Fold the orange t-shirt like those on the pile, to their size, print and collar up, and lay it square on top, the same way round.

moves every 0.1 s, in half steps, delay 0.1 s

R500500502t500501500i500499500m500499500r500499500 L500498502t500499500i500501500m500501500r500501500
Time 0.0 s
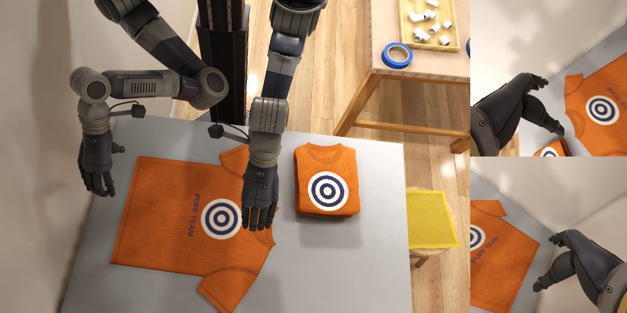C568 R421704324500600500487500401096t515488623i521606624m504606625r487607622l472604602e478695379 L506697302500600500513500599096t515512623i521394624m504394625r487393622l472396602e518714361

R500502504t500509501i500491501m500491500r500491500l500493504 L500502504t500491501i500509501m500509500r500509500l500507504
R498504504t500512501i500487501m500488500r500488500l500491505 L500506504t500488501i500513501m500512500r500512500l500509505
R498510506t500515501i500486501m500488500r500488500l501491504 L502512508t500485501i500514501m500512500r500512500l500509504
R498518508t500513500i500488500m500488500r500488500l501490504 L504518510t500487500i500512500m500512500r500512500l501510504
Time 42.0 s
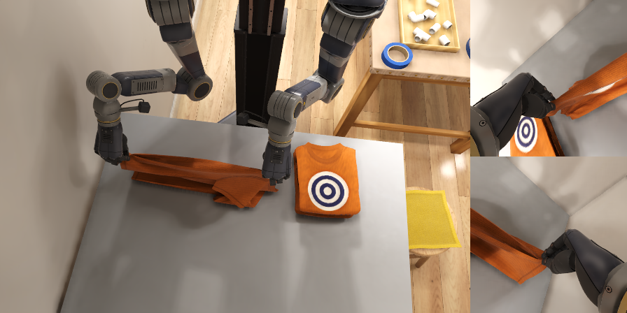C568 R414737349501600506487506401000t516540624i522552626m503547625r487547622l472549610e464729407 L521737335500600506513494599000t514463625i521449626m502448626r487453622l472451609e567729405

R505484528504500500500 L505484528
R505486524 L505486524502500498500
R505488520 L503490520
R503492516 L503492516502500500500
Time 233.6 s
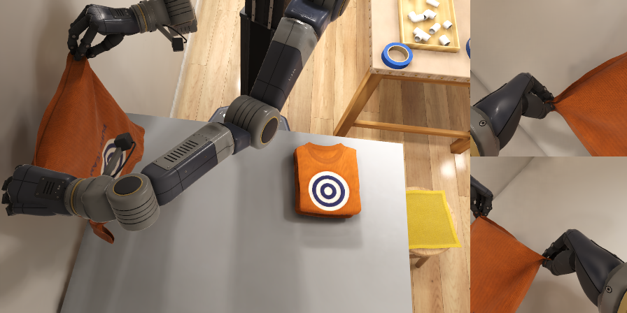C568 R416648369423547456459412476000t513537625i521551626m502552626r488548622l472549609e455706450 L405648295434574510574567490000t513462624i521451625m505451625r487453621l472451609e507658334

hold
hold
hold
hold
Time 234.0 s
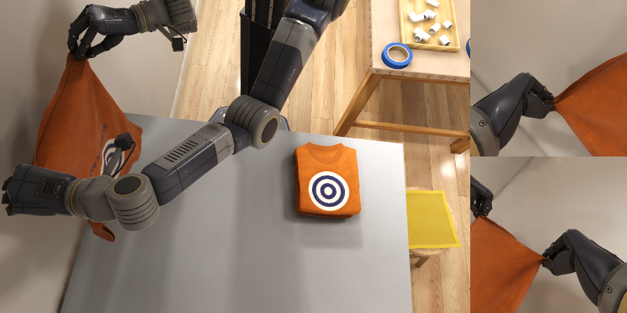C568 R416648369423547456459412476000t513537625i521551626m502552626r488548622l472549609e455706450 L405648295434574510574567490000t513462624i521451625m505451625r487453621l472451609e507658334

hold
hold
hold
hold
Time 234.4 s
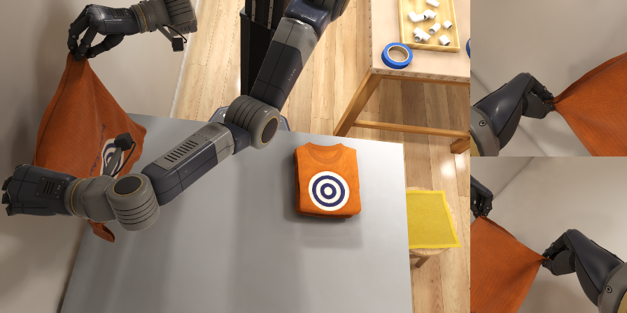C568 R416648369423547456459412476000t513537625i521551626m502552626r488548622l472549609e455706450 L405648295434574510574567490000t513462624i521451625m505451625r487453621l472451609e507658334

hold
hold
hold
hold
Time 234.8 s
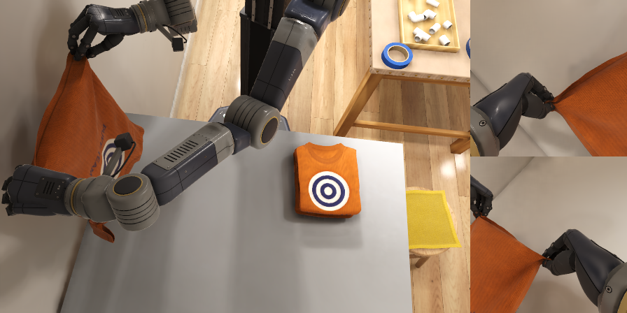C568 R416648369423547456459412476000t513537625i521551626m502552626r488548622l472549609e455706450 L405648295434574510574567490000t513462624i521451625m505451625r487453621l472451609e507658334

hold
hold
hold
hold
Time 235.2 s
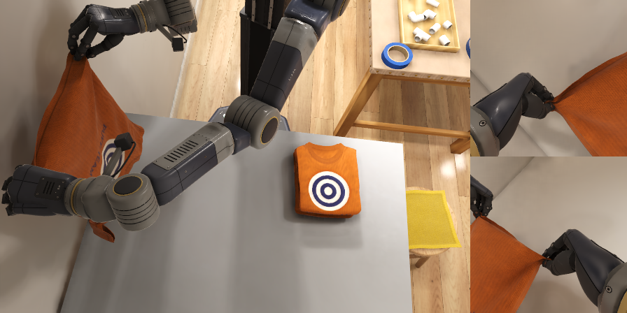C568 R416648369423547456459412476000t513537625i521551626m502552626r488548622l472549609e455706450 L405648295434574510574567490000t513462624i521451625m505451625r487453621l472451609e507658334

hold
hold
hold
hold
hold
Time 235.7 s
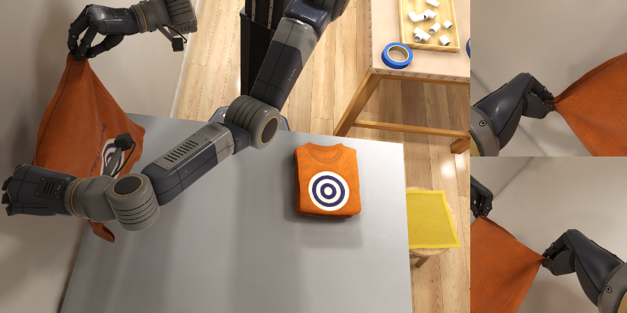C568 R416648369423547456459412476000t513537625i521551626m502552626r488548622l472549609e455706450 L405648295434574510574567490000t513462624i521451625m505451625r487453621l472451609e507658334

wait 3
R500500502 L500500504
R498502502 L500502504
R496506504 L498506504498498498500
R496510504 L496508502498496498500
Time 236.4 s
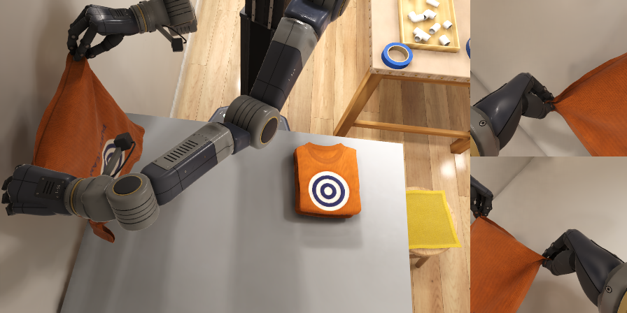C568 R415648369423547456459412477000t513537625i521551626m502552626r488548622l472549609e455706451 L405649295434574509574567490000t513462624i521451625m505451625r487453621l472451609e507659334

R494512504 L494510504
R492516504 L492514504500496498500
R492520506500500498500 L492520504
R494522506 L494522504500496498500
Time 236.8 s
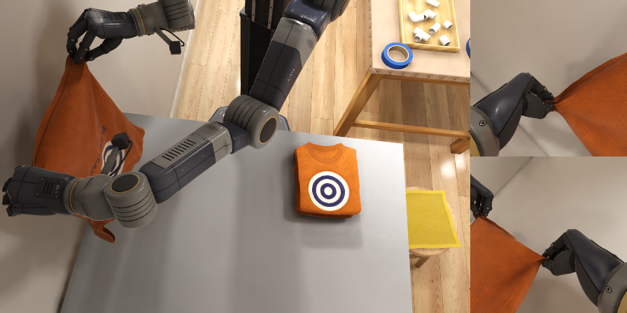C568 R413652369424547456459412476000t513537625i521551626m502552626r488548622l472549609e452706455 L403652295435576507575565491000t513462624i521451625m505451625r487453621l472451609e506660335

R496526504502500498500 L498528504
R500530502502498498500 L500530504498498498500
R504532502502498498500 L504532502
R508530502502498496500 L510534500500500498500
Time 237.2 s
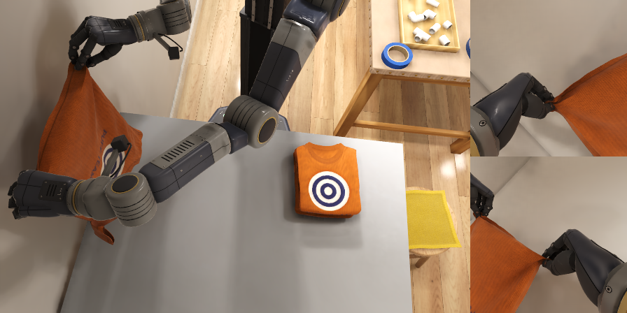C568 R412658369425549456458413475000t513537625i521551626m502552626r488548622l472549609e450705461 L402659295436577506576564492000t513462624i521451625m505451625r487453621l472451609e506664337

R512528501502498496500 L514530501500500496500
R518526499502498496500 L518526501
R522522499502498496500 L524522499500502498500
R526516501502496496500 L528518497500504498500
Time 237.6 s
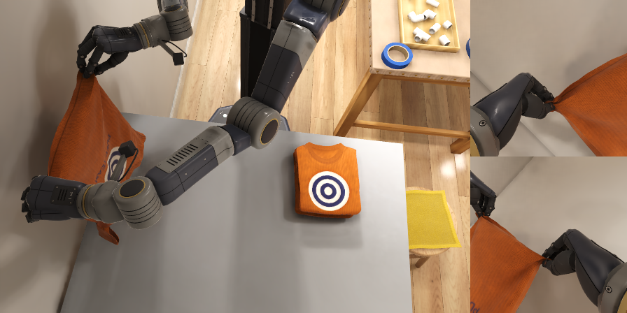C568 R415665369427552455456414473000t513537625i521551626m502552626r488548622l472549609e448704464 L405666295438578506578563492000t513462624i521451625m505451625r487453621l472451609e509667338

R530514499502496494500 L532516497500504498500
R534512498502498494500 L534514498500504496500
R534514498504498496500 L534514498
R532514499504496496500 L534516498498502496500
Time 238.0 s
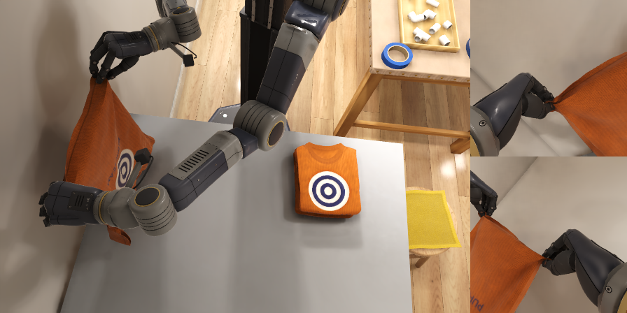C568 R422668368430555455454417470000t513537625i521551626m502552626r488548622l472549609e447704462 L412670294440579508579561490000t513462624i521451625m505451625r487453621l472451609e513670337

R530514499502496496500 L532516497
R530516499502496496500 L530516499500500496500
R530518499504496496500 L530516499500500496500
R530516499504496494500 L530516499498500496500
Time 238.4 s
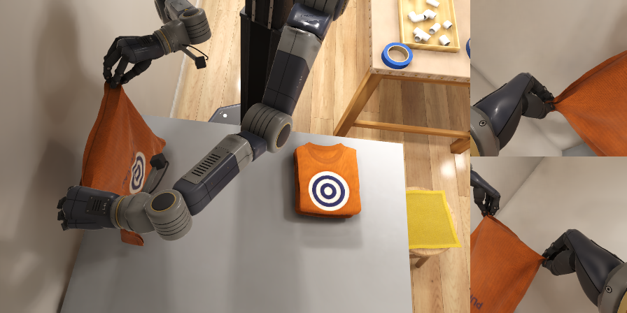C568 R428672367433558454452419467000t513537625i521551626m502552626r488548622l472549609e447705461 L419674293442581508580559490000t513462624i521451625m505451625r487453621l472451609e517673338

R530516497502496494500 L530516499
R530516497502496496500 L530516499500500496500
R528518499504498496500 L528518499500500496500
R528518499504496494500 L528516499500500496500
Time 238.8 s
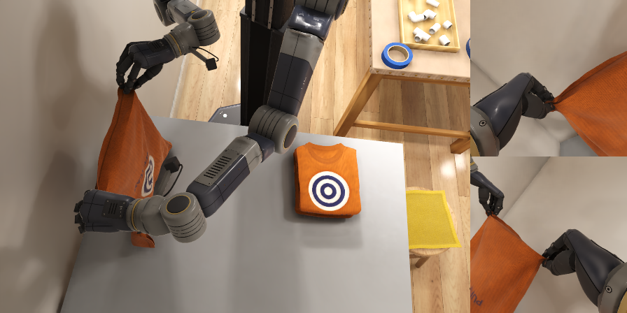C568 R435676366436561453451421464000t513537625i521551626m502552626r488548622l472549609e447705460 L425678292444583507582556489000t513462624i521451625m505451625r487453621l472451609e520677339

R528518499502496494500 L528518499500500496500
R528518499502496496500 L526518499498500496500
R526518499504496496500 L528518499498500496500e518506499
R526518499504496494500 L528518499e520506499
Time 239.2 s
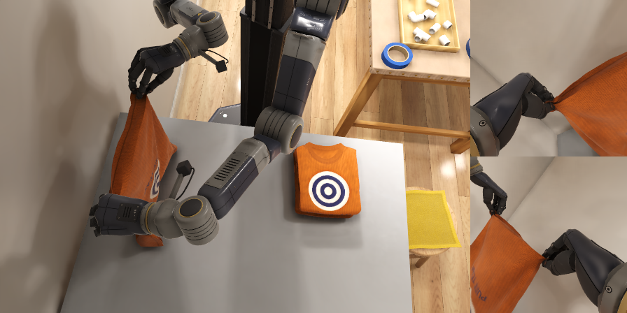C568 R441681365440565453449424460000t513537625i521551626m502552626r488548622l472549609e447705458 L431682291446584506584554489000t513462624i521451625m505451625r487453621l472451609e524679339

R528518499504496494500 L526518499500500496500
R528520499504496496500 L526518499
R526520499502496496500 L528520499500500496500
R526518499502496494500 L526520499498500496500
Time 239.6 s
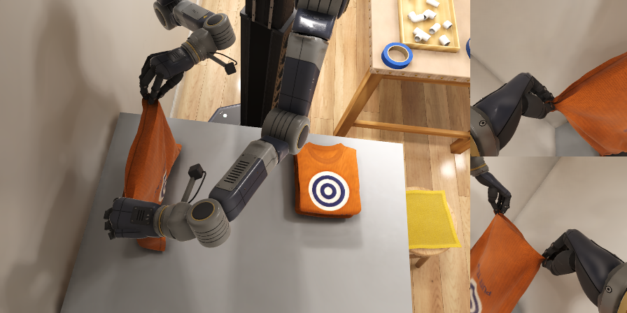C568 R447686364444568454448427456000t513537625i521551626m502552626r488548622l472549609e448705457 L437687290449586507585552489000t513462624i521450625m505451625r487453621l472451609e528681340

R526520499504496494500 L526518499498500496500
R526520501504496496500 L526520499500500496500
R526520501504496496500 L526520499500500496500
R526520499504496496500 L526520501498500496500
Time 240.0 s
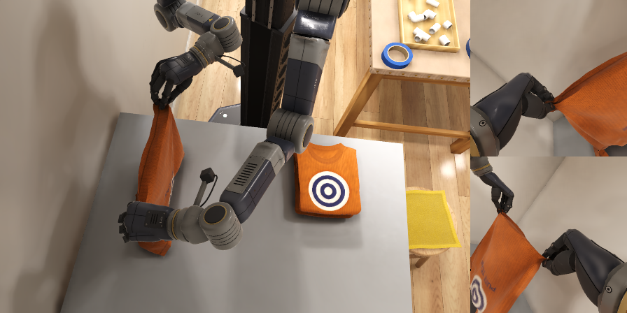C568 R453690364447571454446430453000t513537625i521551626m502552626r488548622l472549609e449705456 L443692290451587506586549489000t513462624i521450625m505451625r487453621l472451609e531683341

R524520499504496494500 L526520499498500496500
R524522501504494494500 L524520499500498496500
R526520499504494496500 L524520499500498496500
R526520499504496496500 L526520501
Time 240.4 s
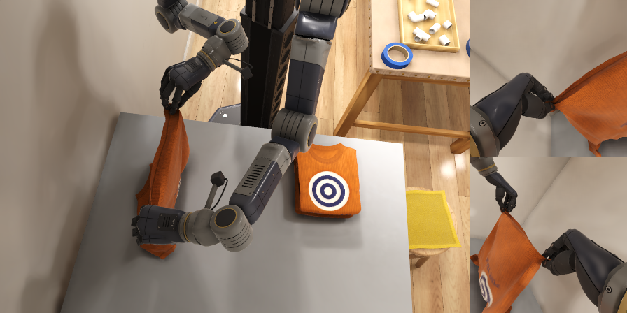C568 R459695363452575454446434449000t513537625i521551626m502552626r488548622l472549609e449705454 L449697289454589505588546490000t513462624i521450625m505451625r487453621l472451609e533685343

R524522501504496494500 L526522501500500496500
R524522501504496494500 L524522499498500496500
R524522499504496496500 L524522499498500496500
R524522499504494496500 L524522501500498496500
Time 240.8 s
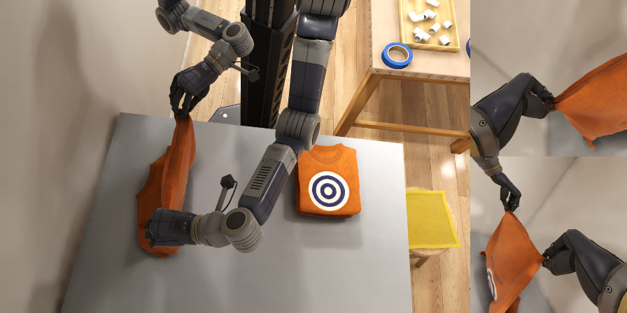C568 R464701362456578455445437445000t513537625i521551626m502552626r488548622l472549609e450706453 L455702288456590505589544489000t513462624i521450625m505451625r487453621l472451609e536687345

R522522501504494494500 L524522501500498496500
R524522501506496494500 L524520499498500496500
R524524501506496496500 L522522501498500496500
R524524501504494496500 L522524501500498496500
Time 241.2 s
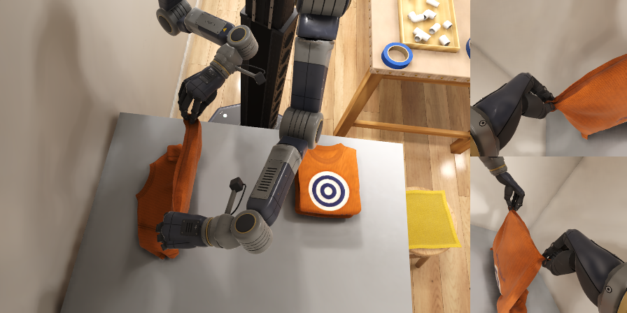C568 R470706361460581457445441440000t513537625i521551626m502552626r488548622l472549609e451706452 L460707288459591504590541490000t513462624i521450625m505451626r487453621l472451609e538689346

R520522501504494496500 L522520499500498496500
R518518501504496496500 L518516501500500496500
R516516501504498496500 L514516503
R512512501502498496500 L512514501498500498500
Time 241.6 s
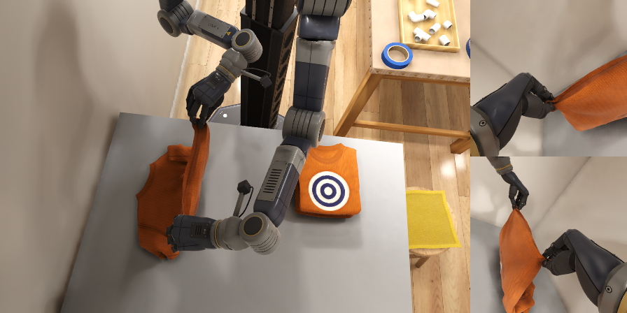C568 R474711361464583458446445437000t513537625i521551626m502552626r488548622l472549609e452706451 L465712287461592504592539491000t513462624i521450625m505451626r487453621l472451609e540690348

R510510502502496498500 L510510500
R508508502502498498500 L508506502500498498500
R504506502 L506504502
R502502502
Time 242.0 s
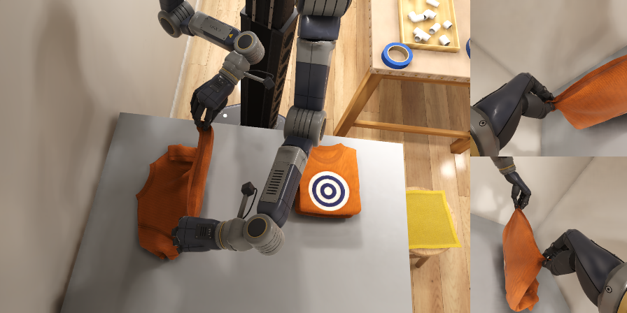C568 R477714361466585459446447435000t513537625i521551626m502552626r488547622l472549609e452706450 L467714287462593504592538491000t513462624i521450625m505451626r487453621l472451609e540690348

R500500502500498500500 L500500502
R500498504
hold
hold
